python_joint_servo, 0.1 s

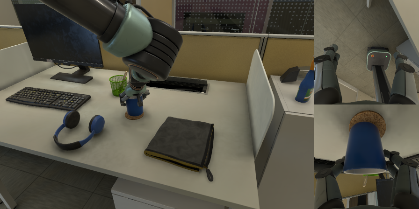R joints -20 52 79 64 -26 -101, 447 -575 823, 62 -5 -78, 8 100 0, 73, tips 0 -49 145, 12 43 147, -12 38 147. L joints 25 0 82 0 -106 90, 545 237 902, 0 0 -100, 0 -100 0, 126, tips 0 75 145, 12 -74 147, -12 -74 147. Torso joints 807. Camera -318 -329 1272, 77 -37 -52, -45 -89 -3
right.servo_j([-0.345, 0.914, 1.380, 1.112, -0.445, -1.764])
right.gripper.move(0.073)
right.move_thumb(0.000, -0.049, 0.145)
right.move_index(0.012, 0.043, 0.147)
right.move_middle(-0.012, 0.038, 0.147)
left.servo_j([0.432, 0.000, 1.423, -0.001, -1.855, 1.570])
left.gripper.move(0.126)
left.move_thumb(0.000, 0.075, 0.145)
left.move_index(0.012, -0.074, 0.147)
left.move_middle(-0.012, -0.074, 0.147)
torso.move(0.807)

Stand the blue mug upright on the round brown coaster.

right.servo_j([-0.348, 0.915, 1.381, 1.111, -0.442, -1.761])
right.gripper.move(0.091)
right.move_thumb(0.000, -0.061, 0.145)
right.move_index(0.012, 0.056, 0.147)
right.move_middle(-0.012, 0.056, 0.147)
